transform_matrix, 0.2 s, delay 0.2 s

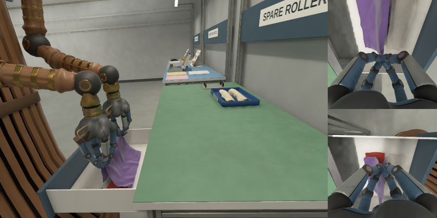R 378 -121 814, -1 -5 -100, -73 68 -3, 0, tips 0 -8 180, 10 1 182, 0 10 181, -12 -2 179. L 376 107 810, 0 6 -100, -68 -73 -5, 5, tips 0 14 176, 12 -1 175, 0 -10 175, -10 2 175. Base. Camera 660 -610 1186, -9 93 -34, 100 7 -7
right matrix: -0.679 -0.734 -0.006 0.378 -0.732 0.679 -0.054 -0.121 0.043 -0.032 -0.999 0.814; gripper: 0.000; thumb: 0.000 -0.008 0.180; index: 0.010 0.001 0.182; middle: 0.000 0.010 0.181; ring: -0.012 -0.002 0.179
left matrix: 0.735 -0.678 0.003 0.376 -0.677 -0.734 0.059 0.107 -0.038 -0.045 -0.998 0.810; gripper: 0.005; thumb: 0.000 0.014 0.176; index: 0.012 -0.001 0.175; middle: 0.000 -0.010 0.175; ring: -0.010 0.002 0.175
base: 0.000 0.000 0.000

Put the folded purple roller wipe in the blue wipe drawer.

right matrix: -0.679 -0.734 -0.005 0.383 -0.733 0.679 -0.053 -0.118 0.042 -0.032 -0.999 0.795; thumb: 0.000 0.009 0.170; index: -0.016 0.000 0.166; middle: 0.000 -0.014 0.166; ring: 0.010 0.000 0.166
left matrix: 0.735 -0.678 0.003 0.380 -0.677 -0.734 0.059 0.110 -0.038 -0.045 -0.998 0.791; gripper: 0.000; thumb: 0.000 0.005 0.171; index: 0.001 0.000 0.168; middle: 0.000 0.001 0.168; ring: 0.000 0.000 0.168
